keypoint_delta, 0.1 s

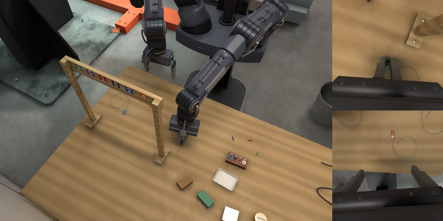R -51 831 747, 3 100 -3, -92 4 38, 110. L 34 956 481, -9 97 -21, -97 -3 25, 11. Camera 979, -3 83 55, 100 3 0

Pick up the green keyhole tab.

R494493504509485494533508470 L513468513483496503461499506
